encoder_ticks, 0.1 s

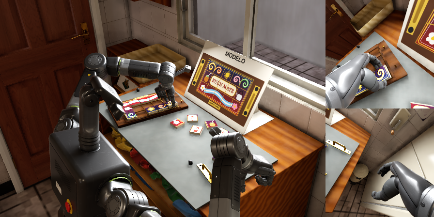R joints 149 83 -99 121 -93 95 -133, 412 -381 1035, 0 0 -100, 98 -20 0, 58, tips 15 10 125, 24 83 125, 7 83 126, -10 40 66, -22 39 60. L joints 133 41 -119 92 85 -94 126, 578 298 930, 10 -14 -98, -21 -97 12, 43, tips 15 -18 124, 23 -76 125, 7 -76 125, -10 -43 56, -22 -42 51. Torso joints 164. Base. Camera -189 -882 1811, 44 72 -54, 83 -56 -7
3743,2988,923,3423,991,3134,537,58,15,10,125,24,83,125,7,83,126,-10,40,66,-22,39,60,3560,2513,699,3097,3010,976,3476,43,15,-18,124,23,-76,125,7,-76,125,-10,-43,56,-22,-42,51,164,0,0,2048

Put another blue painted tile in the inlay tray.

3743,2988,923,3423,991,3134,537,58,15,10,125,24,83,125,7,84,126,-10,40,66,-21,39,60,3559,2512,698,3091,3013,972,3468,29,16,-30,122,23,-70,124,6,-69,123,-10,-43,56,-21,-41,51,164,0,0,2048
